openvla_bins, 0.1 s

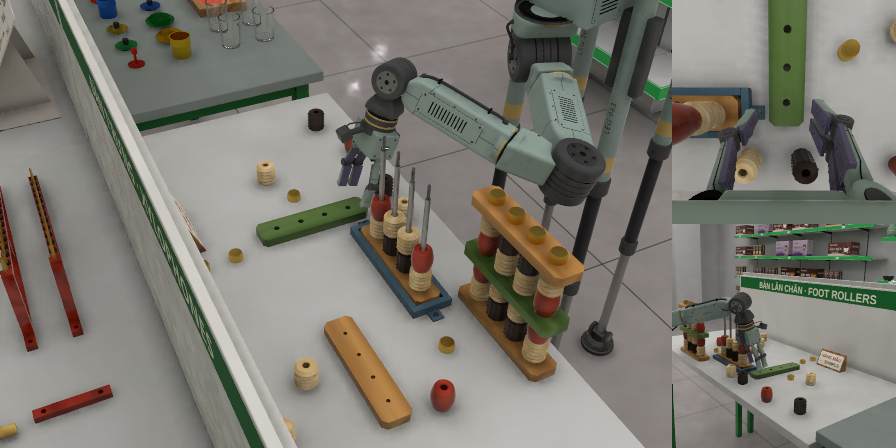R 43 -70 1574, -27 81 52, -42 -58 69, 67. Base. Camera 1021, 0 -77 -64

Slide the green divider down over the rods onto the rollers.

127 129 128 128 128 128 143 128 128 128
